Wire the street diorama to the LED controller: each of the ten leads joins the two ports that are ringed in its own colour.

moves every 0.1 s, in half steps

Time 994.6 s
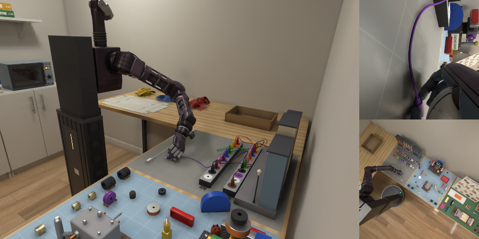C521 R494625460435573479530500405005t514528591i515553592m505537562r491534555l482533550e497570552

Rt501502500
Rt500497500i500495500
Ri500495500
hold
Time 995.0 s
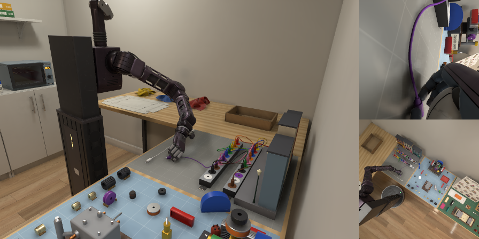C521 R494625460435573479530500405006t514526590i515551592m505537562r491534555l482533550e496570552

Ri501495500
Rt501502499i501498499
Rt501506498i501494497m500500498r500500498l500501499
Rt501510496i502491495m500500497l501500498
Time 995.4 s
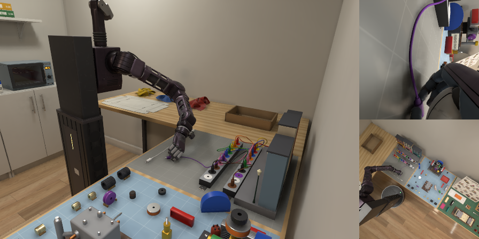C521 R493625460435573479530500405003t514528589i515549590m506537561r491534554l482533549e496570552

Rt501509496i502490495r500500497
Ri501491497m500500497l501500498
Rr500500498l501500498
R498502504i502491496m500500497r500500498
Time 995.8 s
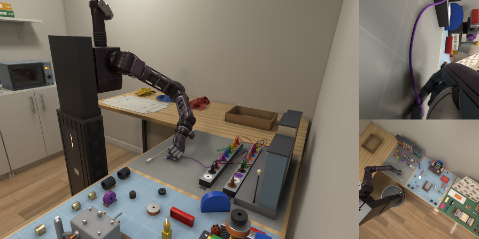C521 R494625460435573479530500405002t514528589i515549591m506537558r492534552l483533547e496570552

R498500504t502509496r500500498l500500498
hold
R498496502t501509496i501490496m500500498r500500498l500500498
R498490502
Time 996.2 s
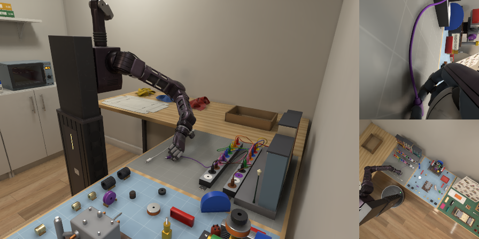C521 R493624461435573480530500405002t515528590i515549591m506537555r492534550l482533545e497570553

R498480502t501508496i501492496m500500498r500501498l500501498
R498476502t501505498i501495498m500500498
R498480500t501504498i501496498m500501498
R498488500t500504498m500501499r500501499l500501500
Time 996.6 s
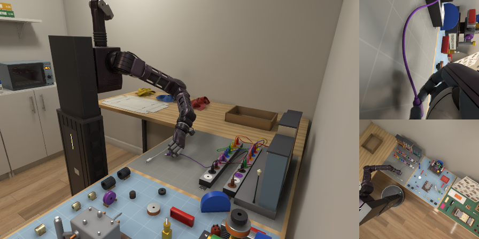C521 R493620461435573480530500405003t515528590i516549592m506537553r492535548l482534543e498567554

hold
Rr500501499
hold
R502490502496498500500t501506497i501494497
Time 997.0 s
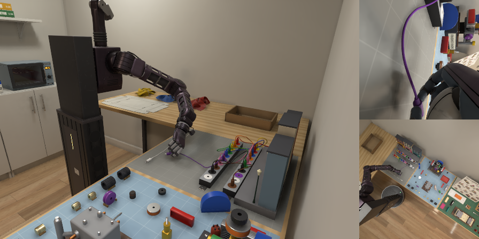C521 R493620461435573480530500405003t515528590i516549592m506538553r492536547l482535543e498567554

R508476506492494498500
R514454514488486496500t501507497i501493497
R519428523482478491500l500500499e488466554
R523410525476474489500e482460561
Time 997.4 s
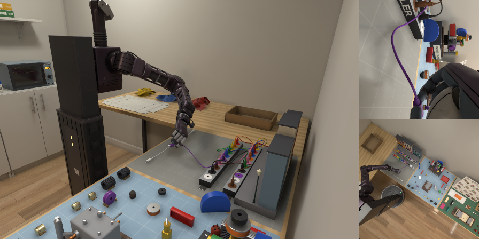C521 R497608463442573464541489409003t515528590i516548592m506538553r492536547l482535543e496563561

R527402527474474487500t501508497i501492496
R527402527476474487500t501510496i502491495
R527404525476472485500t501511494i502490494
R527406525476472485500t501513493i502488493
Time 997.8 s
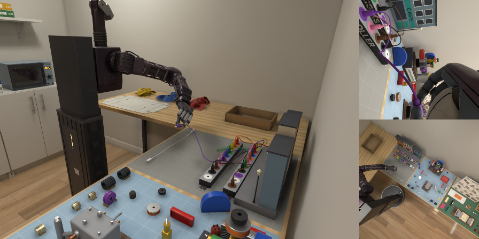C521 R504590468456570444554471421002t515528591i516548592m506538553r492536547l482535542e491553573

R523404525479474483500t502514492i502487491
R523402523479474481500t502515491i503486490
R523402521479472481500
R527404523481470481500
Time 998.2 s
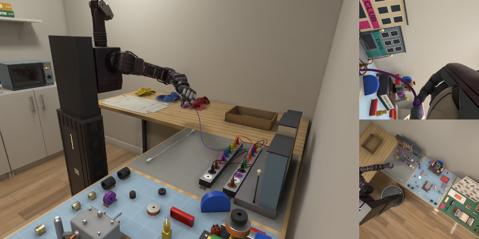C521 R511567473481564425564450441003t515528591i515548592m506538553r492536547l482535542e483554581

R531406521485470480500
R540430503497476480500
R549470476514482484500
R553508454526488489500
